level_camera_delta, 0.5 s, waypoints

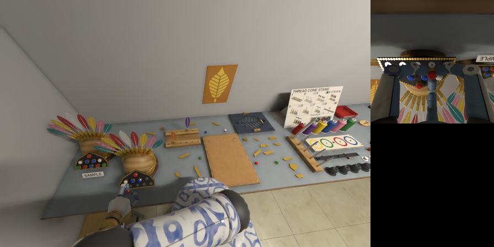R -291 700 171, -9 61 79, -89 -40 21, 16, tips 0 -16 131, 15 8 131, -13 7 131. Base. Camera 1609, 0 74 67, 100 0 0

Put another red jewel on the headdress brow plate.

R499517524500500500485t500505497i492496495m507496496 B500500500
